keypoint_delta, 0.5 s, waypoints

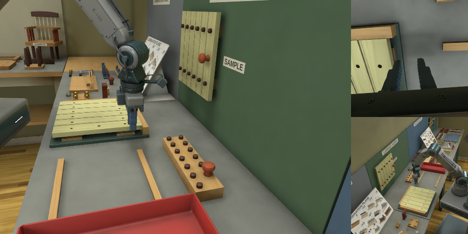R -122 331 728, -5 99 15, 31 16 -94, 26. Base. Camera 1212, 2 38 92, 100 -5 0

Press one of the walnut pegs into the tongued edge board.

R613499494511509466511495465 B500500500
